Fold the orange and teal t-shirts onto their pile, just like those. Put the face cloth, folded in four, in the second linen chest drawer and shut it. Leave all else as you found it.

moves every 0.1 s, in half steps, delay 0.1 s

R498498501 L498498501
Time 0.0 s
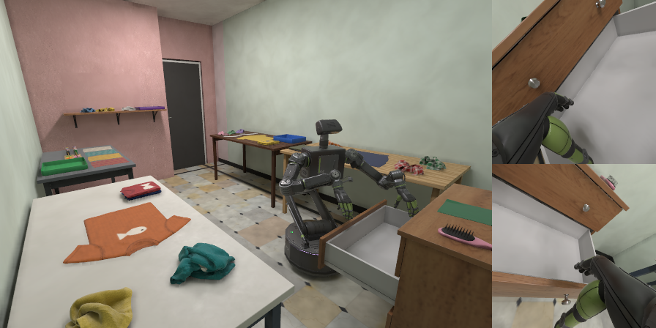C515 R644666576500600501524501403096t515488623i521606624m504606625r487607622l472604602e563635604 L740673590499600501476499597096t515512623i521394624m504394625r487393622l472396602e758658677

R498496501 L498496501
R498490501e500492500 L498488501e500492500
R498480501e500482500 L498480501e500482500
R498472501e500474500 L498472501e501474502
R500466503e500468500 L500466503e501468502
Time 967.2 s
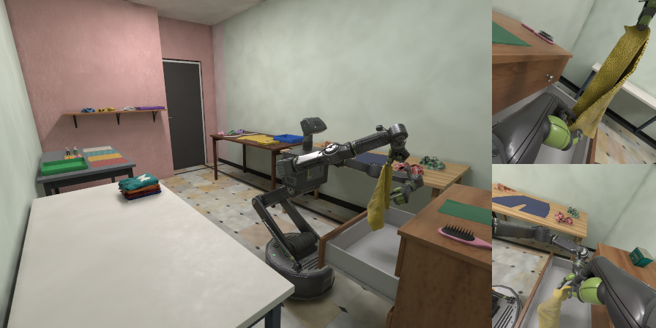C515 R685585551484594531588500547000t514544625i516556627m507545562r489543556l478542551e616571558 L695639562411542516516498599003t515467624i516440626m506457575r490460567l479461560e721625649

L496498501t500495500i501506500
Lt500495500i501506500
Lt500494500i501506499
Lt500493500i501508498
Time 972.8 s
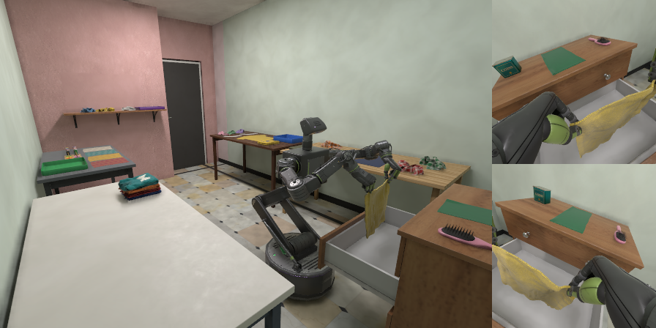C515 R659619543528593525569500427000t515543625i516556627m507545562r489543556l478542551e563608523 L704619578468593480445500584000t514462625i516447626m506455563r490457556l478458551e725601678

hold
hold
hold
hold
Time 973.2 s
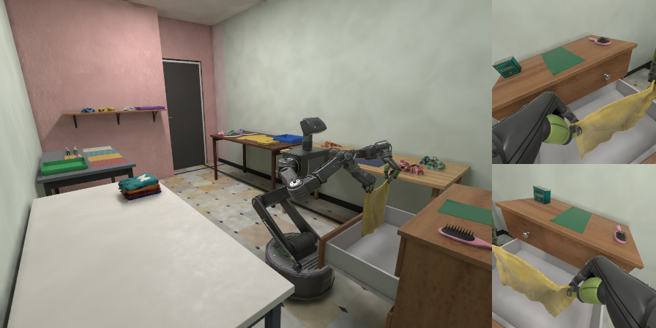C515 R659619543528593525569500427000t515543625i516556627m507545562r489543556l478542551e563608523 L704619578468593480445499584000t514462625i516447626m506455563r490457556l478458551e725601678

hold
hold
hold
hold
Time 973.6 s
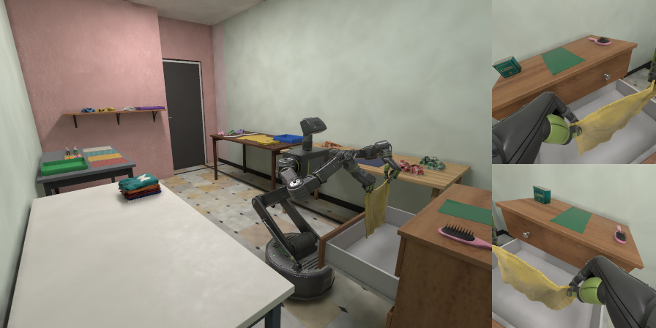C515 R659619543528593525569500427000t515543625i516556627m507545562r489543556l478542551e563608523 L704619578468593480445500584000t514462625i516447626m506455563r490457556l478458551e725601678

hold
hold
hold
hold
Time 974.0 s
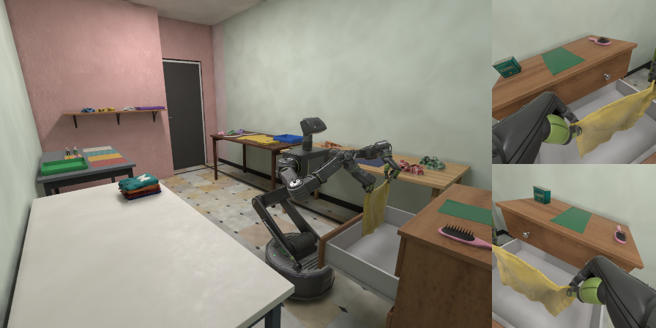C515 R659619543528593525569500427000t515543625i516556627m507545562r489543556l478542551e563608523 L704619578468593480445500584000t514462625i516447626m506455563r490457556l478458551e725601678

hold
hold
hold
hold
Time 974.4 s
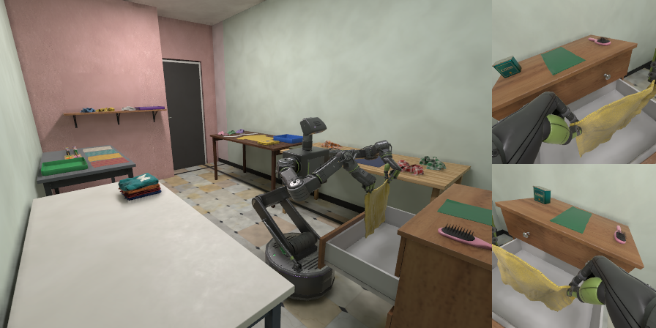C515 R659619543528593525569500427000t515543625i516556627m507545562r489543556l478542551e563608523 L704619578468593480445500584000t514462625i516447626m506455563r490457556l478458551e725601678

hold
hold
hold
hold
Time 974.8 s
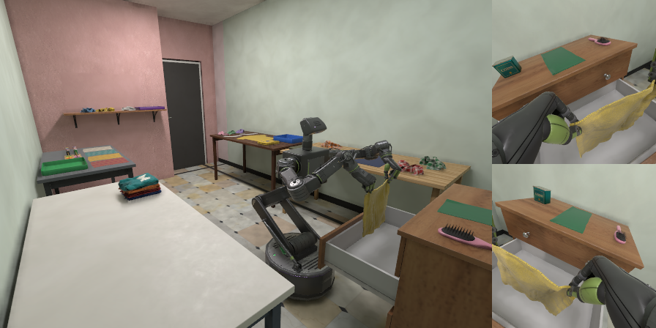C515 R659619543528593525569500427000t515543625i516556627m507545562r489543556l478542551e563608523 L704619578468593480445500584000t514462625i516447626m506455563r490457556l478458551e725601678

hold
hold
hold
hold
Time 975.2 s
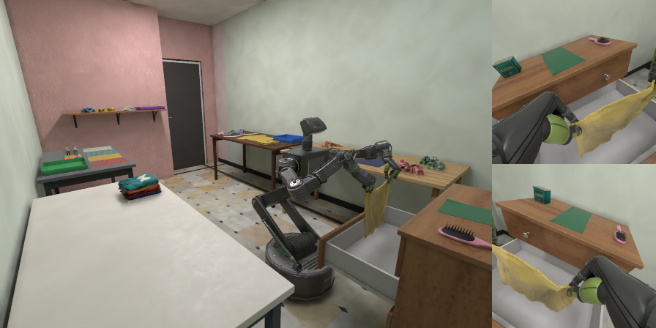C515 R659619543528593525569500427000t515543625i516556627m507545562r489543556l478542551e563608523 L704619578468593480445500584000t514462625i516447626m506455563r490457556l478458551e725601678

hold
hold
hold
hold
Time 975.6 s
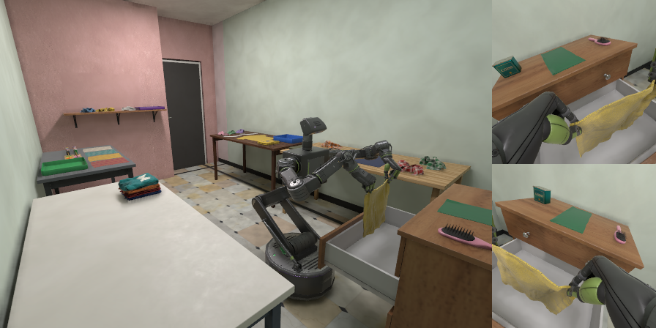C515 R659619543528593525569500427000t515543625i516556627m507545562r489543556l478542551e563608523 L704619578468593480445500584000t514462625i516447626m506455563r490457556l478458551e725601678

hold
hold
hold
hold
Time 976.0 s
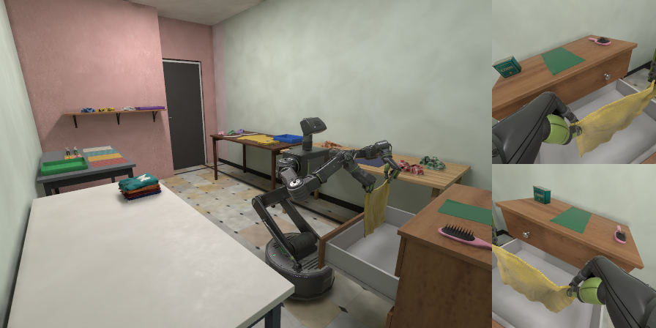C515 R659619543528593525569500427000t515543625i516556627m507545562r489543556l478542551e563608523 L704619578468593480445500584000t514462625i516447626m506455563r490457556l478458551e725601678

R491522509501502502500 L490520510
R483550517 L483548520
R479572523 L479570525
R481584524 L481582524
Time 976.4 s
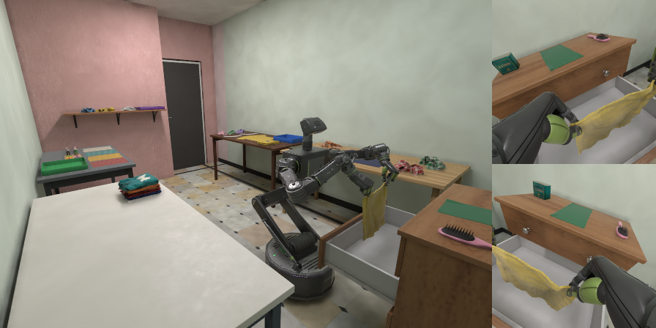C515 R657626546527593526568500427000t515543625i516556627m507545562r489543556l478542551e562611523 L702626581468593480445500584000t514462625i516447626m506455563r490457556l478458551e725603681

R479586523 L481586524502502499500
R481578521e470538507 L482578523
R485566513 L486562515
R495552504498500501500 L495550504497500500500
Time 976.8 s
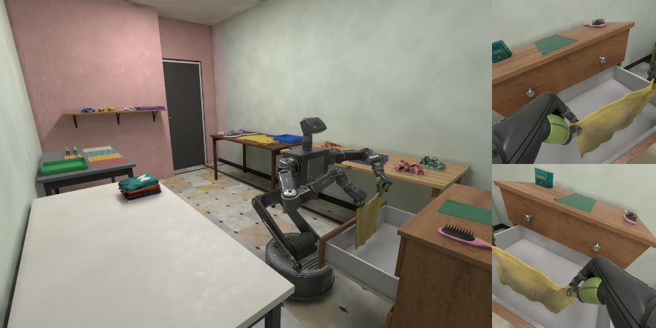C515 R653644550527593526568500427000t515543625i516556627m507545562r489543556l478542551e556620524 L698644586468593481446499584000t514462625i516447626m506455563r490457556l478458551e723607689

R517548475495500496500 L518546477495500496500
R540552446490500493500 L541552448491500494500
R561574418487500492500 L561574418487500489500e510534446
R575596403486500491500 L577596402485498489500e508546430
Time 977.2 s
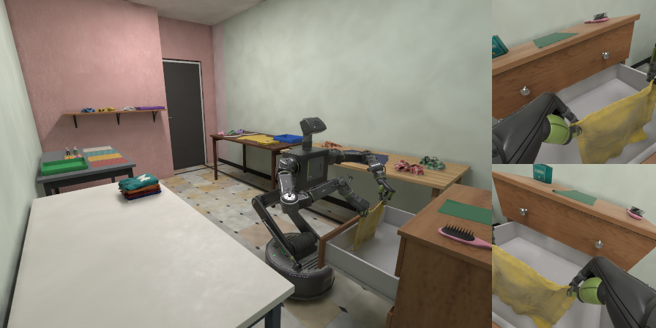C515 R658656543530593521568495427000t515543625i516556627m507545562r489543556l478542551e554627526 L704656579471593476446505584000t514461625i516447626m506455563r490457556l478458551e723612687

R576608400485502489500 L577606399485498489500e503556423
R569608408483502487500 L572608408485500489500t506459477
R555592425486500488500e535542521 L556592427485500489500
R540570446487500489500e531530519 L541570448487498489500
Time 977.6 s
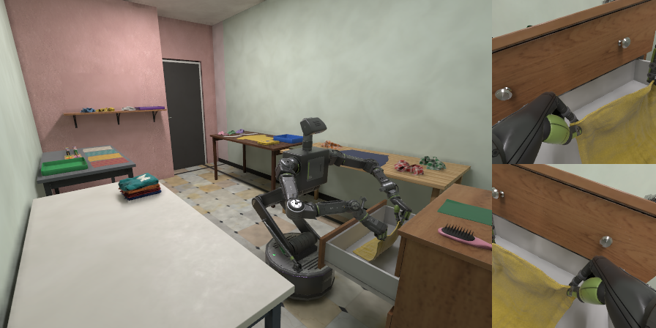C515 R674679523536592512567483428000t515543625i516556627m507545562r489543556l478542551e562637530 L720679558478592467447518583000t514461625i516447626m506455563r490457556l478458551e724623671

R525548467489500491500 L526546468491498491500
R513530483 L514528482494498495500i509541474
R504512492498502497500
L500500497
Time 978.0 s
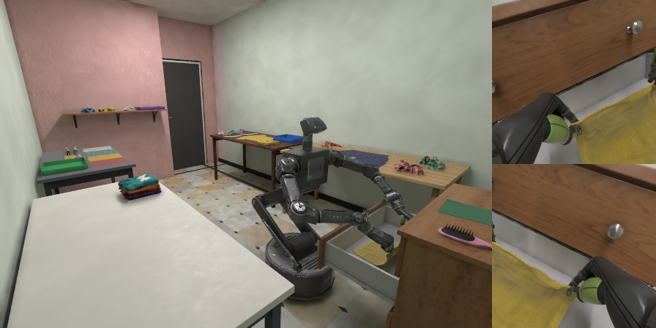C515 R679689516540591507567476430000t515543625i516556627m507545562r489543556l478542551e566642533 L725689552482590461448525582000t514461625i516447626m506455563r490457556l478458551e721630664

L500498500499500498500
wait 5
L500496500
hold
hold
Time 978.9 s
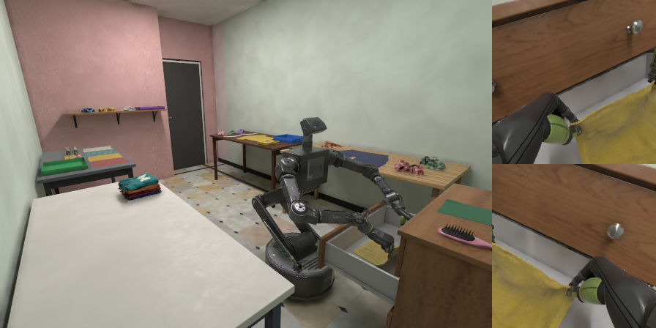C515 R680689516541591506566475429000t515543625i516556627m507545562r489543556l478542551e567643534 L725689552483590461448525581000t514461625i516447626m506455563r490457556l478458551e721631664

L498496501
hold
R500494497499500498500 L500494497
R506488491496500498500 L506488491496500498500
R511482487495500496500 L509482486495500496500
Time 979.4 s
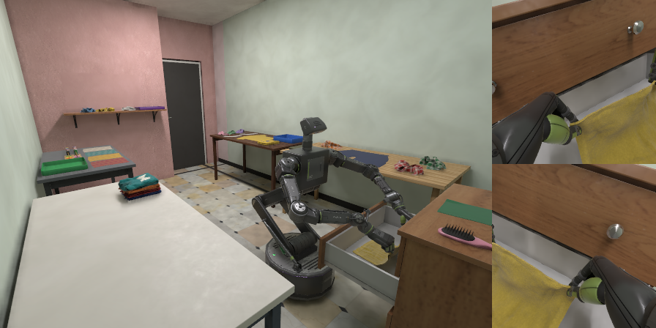C515 R680688516541591506566474429000t515543625i516556627m507545562r489543556l478542551e567643534 L726688551483590460448526581000t514461625i516447626m506455563r490457556l478458551e721631664

R511480487494500495500 L509482486495500496500
R509482489494500495500 L511482487495500496500
R507484490494500495500 L509484491495500496500
R509484491494500495500 L507484492494500495500
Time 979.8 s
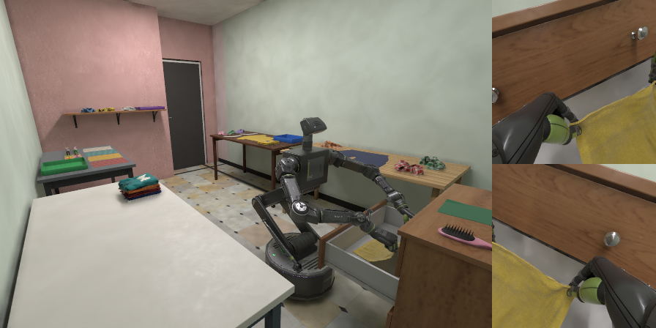C515 R682685513544590502565469431000t515543625i516556627m507545562r489543556l478542551e568642534 L728685548485589457448530580000t514461625i516446626m506455563r490457556l478458551e721631663

R505486494494500495500 L505486494494500495500
R502490496494500495500 L502490496495500496500
R500494500 L500494500496500498500
R498500507501500502500 L496498505500500500500
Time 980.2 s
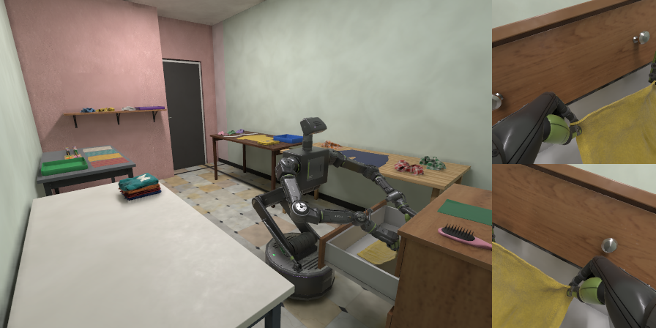C515 R684683511547588498564464432000t515543625i516556627m507545562r489543556l478542551e569643534 L729683547488588453449535579000t514461625i516446626m506455563r490457556l478458551e721632663

R494502512508500504500 L494502512506500505500
R487506519510500507500 L487506519510500507500
R482512526511500509500 L483510527511500509500
R479514533513500508500 L479516533513500508500
